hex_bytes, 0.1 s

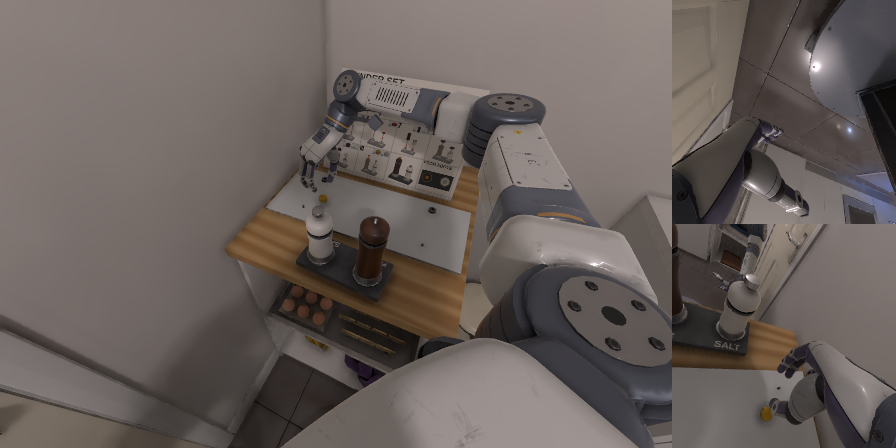R -38 442 560, 0 100 -1, -82 -1 -57, 38, tips 15 20 124, 24 73 125, 6 73 125, -10 40 66, -21 39 60. L -213 829 -156, 57 21 -80, 48 -87 12, 96, tips 15 12 123, 21 -106 124, 4 -106 125, -13 -107 122, -28 -104 102. Base. Head -37 47. Camera 1411, 0 73 68, 100 0 0

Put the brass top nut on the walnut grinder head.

7937B48A1800800800990800800800800800800800800800800800800800800800800800800800800800000800800800800800800800800800800800800800800800800800800800800
